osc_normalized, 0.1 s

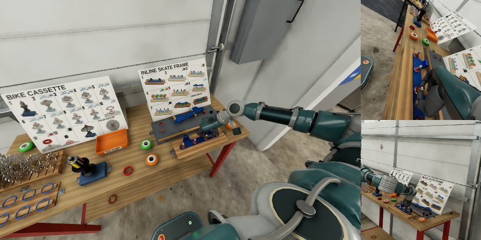R 408 -298 30, 0 0 -100, 45 89 0, 2, tips 17 34 106, 18 57 108, 7 44 65, -10 42 58, -21 41 52. Base. Head -23 48. Camera 125 -36 566, 62 -26 -74, -39 -92 0

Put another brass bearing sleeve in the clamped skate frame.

[-0.001, 0.001, -0.010, 0.000, 0.000, 0.000, 1.00, 0.000, 0.000, 0.000, 0.000, 0.000, 0.000, 0.000, 0.000, 0.000, 0.000, 0.000, 0.000, 0.000, 0.000, 0.000, 0.000, 0.000, 0.000, 0.000, 0.000]
